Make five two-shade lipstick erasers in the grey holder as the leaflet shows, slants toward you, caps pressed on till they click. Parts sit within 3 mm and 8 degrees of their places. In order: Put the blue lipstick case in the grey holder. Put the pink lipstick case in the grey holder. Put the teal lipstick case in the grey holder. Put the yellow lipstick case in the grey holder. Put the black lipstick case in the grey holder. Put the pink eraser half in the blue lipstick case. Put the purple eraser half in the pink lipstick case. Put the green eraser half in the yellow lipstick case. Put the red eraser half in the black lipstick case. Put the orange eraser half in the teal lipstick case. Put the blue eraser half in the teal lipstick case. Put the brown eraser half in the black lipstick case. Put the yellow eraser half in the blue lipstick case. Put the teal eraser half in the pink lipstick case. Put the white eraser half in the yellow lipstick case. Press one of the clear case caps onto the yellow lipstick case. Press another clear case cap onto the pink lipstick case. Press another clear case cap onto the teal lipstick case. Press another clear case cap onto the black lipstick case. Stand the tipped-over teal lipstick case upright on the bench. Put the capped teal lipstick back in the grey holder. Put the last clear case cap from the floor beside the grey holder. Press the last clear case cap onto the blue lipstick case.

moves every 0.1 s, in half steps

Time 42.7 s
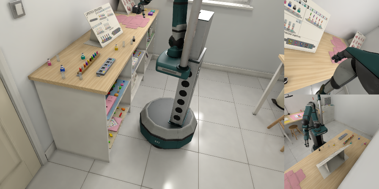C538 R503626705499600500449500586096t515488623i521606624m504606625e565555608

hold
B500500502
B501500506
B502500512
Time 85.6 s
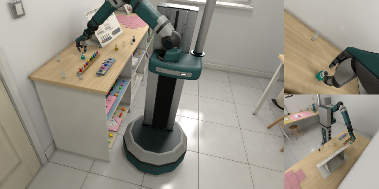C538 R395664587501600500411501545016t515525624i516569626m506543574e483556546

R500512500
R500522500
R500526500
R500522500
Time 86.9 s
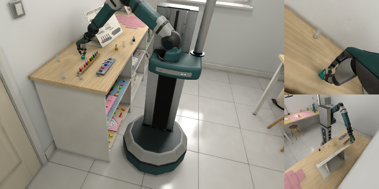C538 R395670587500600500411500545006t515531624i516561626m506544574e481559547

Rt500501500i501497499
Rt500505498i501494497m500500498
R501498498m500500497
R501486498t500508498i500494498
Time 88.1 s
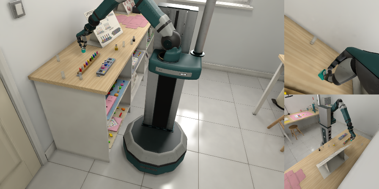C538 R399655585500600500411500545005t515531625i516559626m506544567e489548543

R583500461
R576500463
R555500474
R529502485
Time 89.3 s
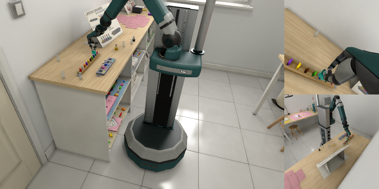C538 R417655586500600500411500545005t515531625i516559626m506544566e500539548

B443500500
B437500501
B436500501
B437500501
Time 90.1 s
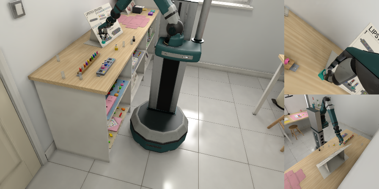C538 R429655633500600500411500545005t515531625i516559626m506544566e511539594

B484500500
R499500497
hold
hold
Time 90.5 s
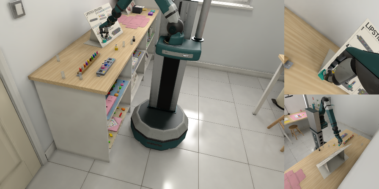C538 R429655636500600500411500545005t515531625i516559626m506544566e512539598

hold
R507500481500498500500
R514498457500494500500
R522498429500488500500
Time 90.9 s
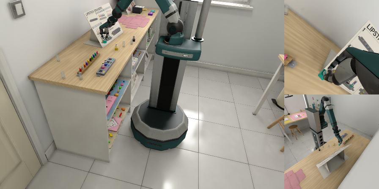C538 R431655632500600500410500543005t515531625i516559626m506544566e513538597

R530498410500484500500
R533498397500482500500
R533498393498482499500
R532498392498480499500
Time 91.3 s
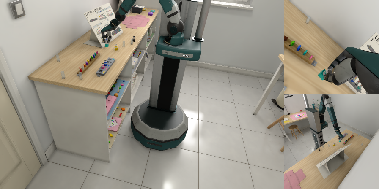C538 R438654612500600501405500532005t515531625i516559626m506544566e518533588

R532498392498478499500
R532498395499478497500
R529500400498478499500
R522512421498484499500t502507498
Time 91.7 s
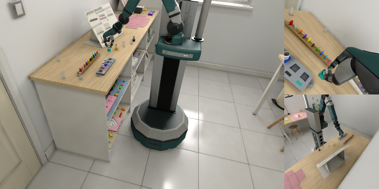C538 R445654591500600501401500517005t515531625i516559626m506544566e523529581

R513524447498488499500
R508534469
R503538485
R500538493
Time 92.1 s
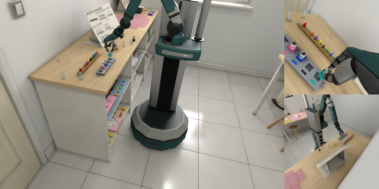C538 R447660584501600500401501511005t516532624i516559626m506544566e519531579

R498534496
R498520499
hold
hold
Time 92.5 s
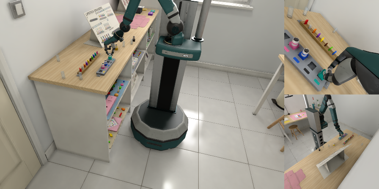C538 R447665584501600500401501511005t516532624i516559626m506544566e514533579

R500500500502498501500
R501502498503494502500
R501504498505492503500
R498506499503494502500
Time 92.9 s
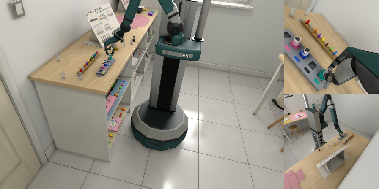C538 R447665584499600503400499508005t516532624i516559626m506544566e514534579

R498508499
R500510500
R500510500
R500510500
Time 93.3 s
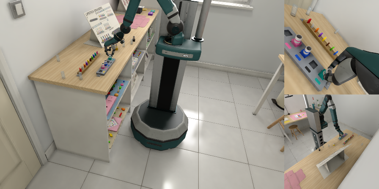C538 R447667584499600503400499507005t516532624i516559626m506544566e512535579

R500510500
hold
hold
Rt500506498
hold
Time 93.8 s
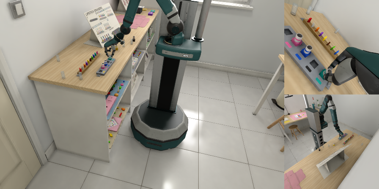C538 R446669584499600503400499507005t516532624i516559626m506544566e511536580

Rt500505499i501495499
Rt500502500i500498500
Rt500499500i500501500
Rt500497500i499503500
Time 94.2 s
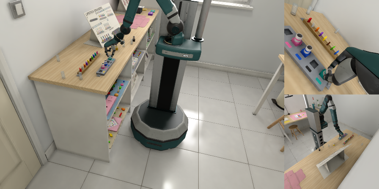C538 R446669584499600503400499507006t516531625i516560626m506544566e511536580

Rt500495500i499505499
Rt500492500i499510499m500500502
Rt500496500i500507499m500501504
Rt499499500i500504500
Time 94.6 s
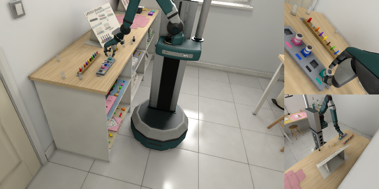C538 R447669583499600503400499507017t516524624i515568625m506544568e511536580

Rm500501503
Rm500500502
R500496500m500500502
R501478503500500500500m500500502
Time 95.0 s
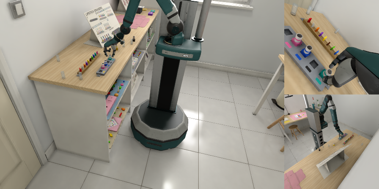C538 R446668584499600503400499507016t515525624i515569625m506545572e511535580

R503460514500502500500
R507460548500512500500m500500502
R512474584498524499500
R515490605498530499500m500499501
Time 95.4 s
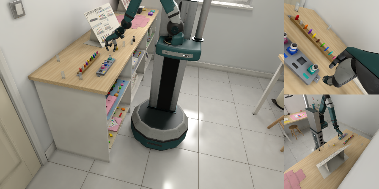C538 R448661595500600502402499519016t515525624i515569625m506544574e518531582

R514496614497532501500m500499501
R516500615498530499500
R518500619500530500500
R518500619500530500500
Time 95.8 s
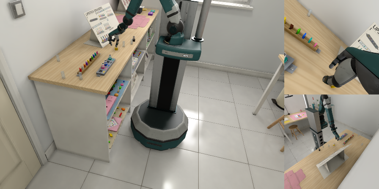C538 R451661618500600501408500540016t515525624i515569625m507543574e520532591

R518502612500528500500
R516514586500520500500
R512522555500512500500
R506518528500506500500
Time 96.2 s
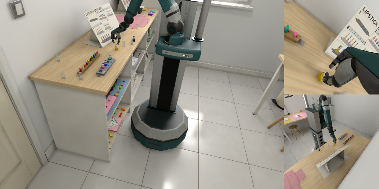C538 R453664633500600500414500552016t515525624i515569625m507543574e518535598

hold
hold
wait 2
R502500501
R502500501
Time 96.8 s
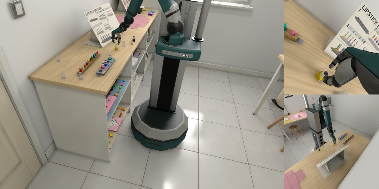C538 R454664634500600500415500552016t515525624i515569625m507543574e518535599

R502500501
R502500501500500500500
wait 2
R498512499
R498524499
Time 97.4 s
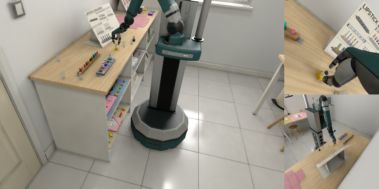C538 R454666634500600500415500552016t515525624i515569625m507543574e517536600

R497526501
R500522500
R500514500
hold
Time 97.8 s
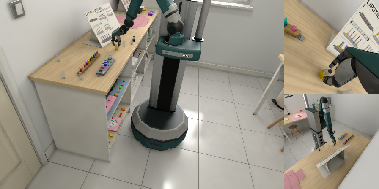C538 R454670634500600500415500552016t515525624i515569625m507543574e514539602

R500500500
Rt500505500i500495500
hold
Rt500505500i500495500
Rt500505500i500494500
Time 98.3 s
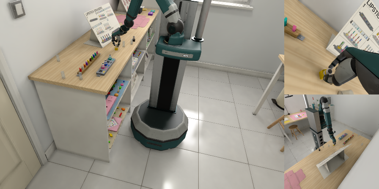C538 R454670634500600500415500552009t515530625i515564626m507543574e514539602

Rt500504500i500494500
Rt500505500i501494500
Rt500502499i500497499
Rt500506498i501494498m500500498
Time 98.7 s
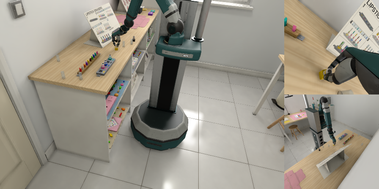C538 R454670634500600500415500552005t515532625i516561626m507543574e514539602

R500498500m500500497
R500486500t500507498i501493498
R500470500m500500497
R500450500
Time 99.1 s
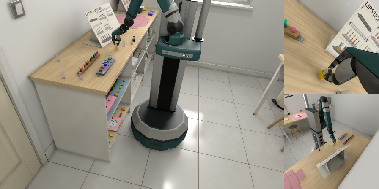C538 R454667634500600500415500552004t515532624i515560626m507544571e516537600

R500438500t501506499m500500497
R500444500
R500460500m500500497
R500480500
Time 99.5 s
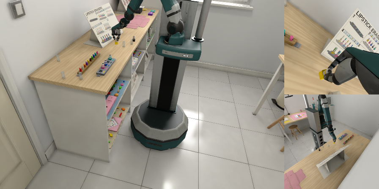C538 R454656634500600500415500552005t515532625i516560626m507544568e524531596

hold
hold
R500500500
hold
hold
hold
R498500499
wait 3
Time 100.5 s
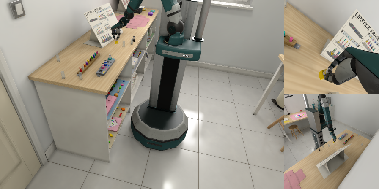C538 R453655634500600500415500552005t515532625i516560626m507544567e524531595

B496500500
B485500500
B470500500
B457500500
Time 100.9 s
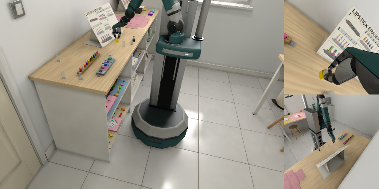C538 R455655642500600500415500552005t515532625i516560626m507544567e526531601

B447500500
B442500500
B442500500
B448500500
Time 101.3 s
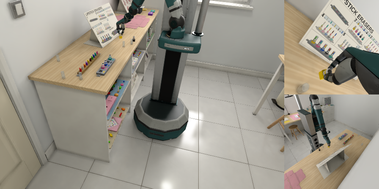C538 R461655666500600500415500552005t515532625i516560626m507544567e531531624

B458500500
B473500500
B488500500
hold
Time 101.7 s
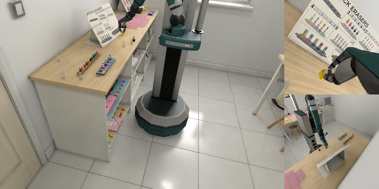C538 R463655675500600500415500552005t515532625i516560626m507544567e534531636

hold
hold
hold
Rt502507498i501494498m500500499
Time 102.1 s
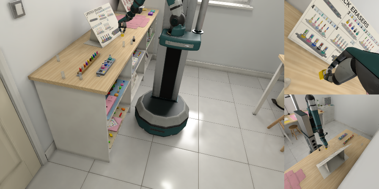C538 R463655675500600500415500552005t515532625i516560626m507544567e534531636

hold
hold
Rt501506499i501495499
Rt500505499m500500501
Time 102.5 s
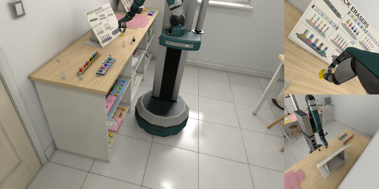C538 R463655675500600500415500552005t516532625i516561626m507544566e534531636

hold
R498500489500498500500
R493500470500494500500
R489500443500486500500
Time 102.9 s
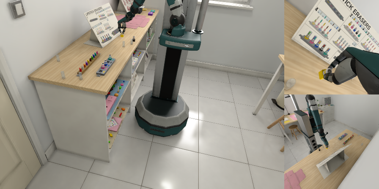C538 R463655671500600500413500549005t516532625i516561626m507544567e534531635

R483498415500480500500
R478498398500476500500
R476500389500474500500
R474500386500472500500
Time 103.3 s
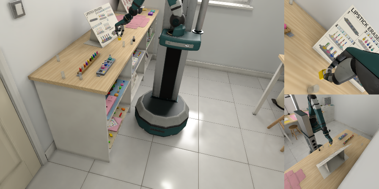C538 R458655650500600501405500533005t516532625i516561626m507544567e534529628

R475498384500472500500
R475498384497472501500t500506498
R475498384497472501500i500494498
R475500384497472501500t500507498
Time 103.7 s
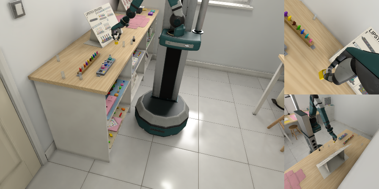C538 R454655627500600501401500513004t516533624i515561626m507544567e532529621

R476500382497472501500i501493498m500500499
R476498382497474501500
R476498382500474500500
R476498382500474500500
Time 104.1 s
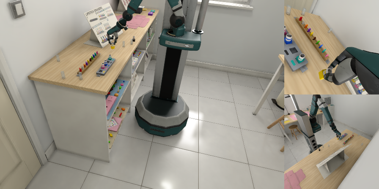C538 R449654604500600501400500493004t515533624i516560626m507544566e529530614

R478500383500474500500
R478500383499476502500
R478500383497478501500
R478498383497478501500
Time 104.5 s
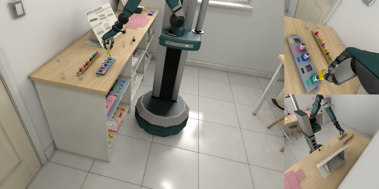C538 R444654581500600501403500476004t515533624i516560626m507544566e526533606

R478498383500478500500
R478498383500478500500
R479500384499480502500
R481500385497482501500
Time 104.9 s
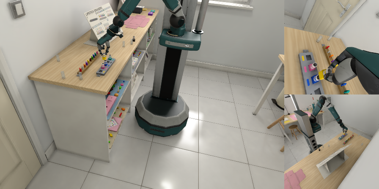C538 R439654558500600501408500461004t515533624i516560626m507544566e522537597

R480498387498482499500
R482504403500486500500
R488516430499490502500
R494528458499494502500
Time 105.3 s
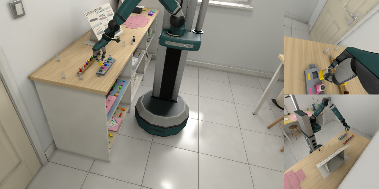C538 R436656541500600501412500453004t515533624i516560626m507544566e517543588

R500534478
R501538491t501505499i501495499
R501538498m500500501
R500528500
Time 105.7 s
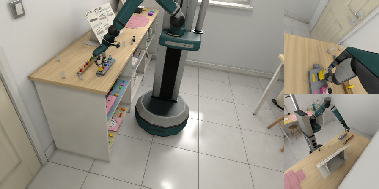C538 R436664539500600501412500452004t516533624i516561626m507544567e514548585

R500514500
hold
hold
R500500500499500502500
R502500501498498506500
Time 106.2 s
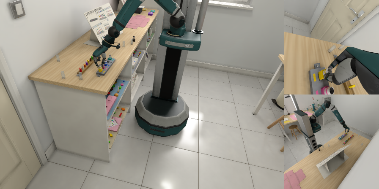C538 R436665539499600500412500452004t516533625i516561626m507544567e513549585

R503502502497496508500
R503506502498498506500
R500508500
R500510500
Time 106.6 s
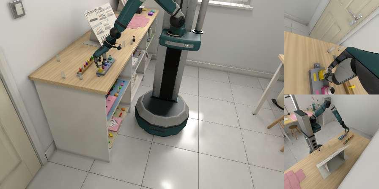C538 R436666539495600499413495451004t516533625i516561626m507544567e513549585

R500510500
R500512500
R500510500
R500506500
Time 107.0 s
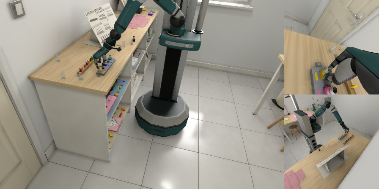C538 R436668539495600499413496451004t516533625i516561626m507544567e512550584

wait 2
Rt500502499i500497499
Rt500499500i500499500
Rt500498500i500502500
Rt500496500i500505500
Rt500492500i500509499m500500502
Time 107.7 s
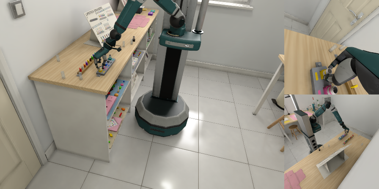C538 R436669539495600499413496451009t516530624i516564626m507544567e512550584

Rt500494500i499507499
Rt500497500i499504500m499501503
Rm499500505
Ri500499500m500500502
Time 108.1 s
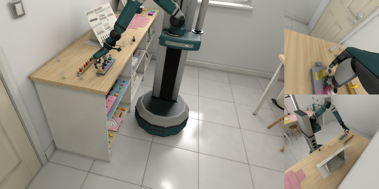C538 R436669539495600499413496451017t515525624i515570626m506544572e512550584

R500498500m500500502
R500492500m500500502
R500480500
R500472500
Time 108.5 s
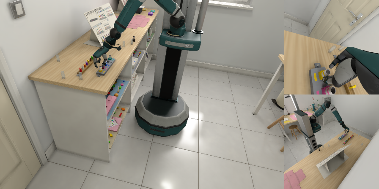C538 R436666539495600499413495451016t515525624i515569625m506544574e513549585

R502470501
R502478501
R500490500
hold
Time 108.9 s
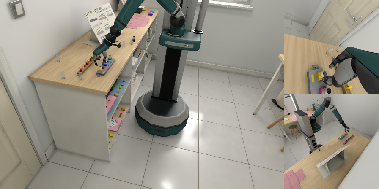C538 R436662539495600499413495451016t515525624i515569625m506544574e515547586

hold
hold
B495500500
B483500500
B468500500
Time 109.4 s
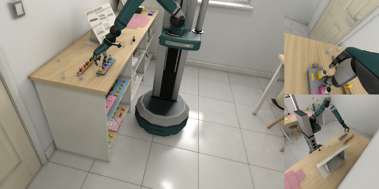C538 R436663541495600499413496451016t515525624i515569625m506544574e515547588

B457500500
B457500500
B467500501
B484500501
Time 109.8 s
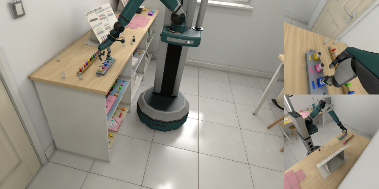C538 R441662558495600499413495451016t515525624i515569625m506544574e519547604

hold
hold
hold
hold
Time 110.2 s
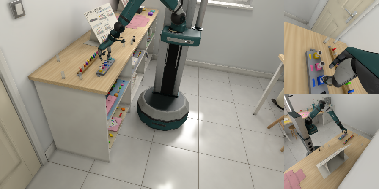C538 R441662558495600499413496451016t515525624i515569625m506544574e520547605

hold
hold
R509500520500504500500
R517500544498508499500
